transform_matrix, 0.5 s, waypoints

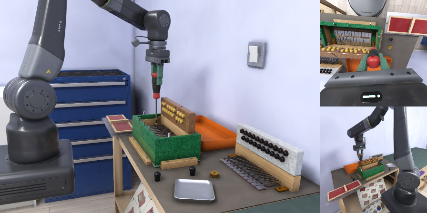R 497 132 232, -1 0 -100, -17 99 0, 31. Base. Camera 161 -893 387, 32 92 -23, 95 -32 1
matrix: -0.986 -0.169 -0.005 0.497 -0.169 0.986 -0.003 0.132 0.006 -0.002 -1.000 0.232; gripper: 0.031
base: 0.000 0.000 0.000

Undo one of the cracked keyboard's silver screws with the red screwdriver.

matrix: -0.950 0.313 0.000 0.497 0.313 0.950 0.002 0.132 0.000 0.002 -1.000 0.239; gripper: 0.000
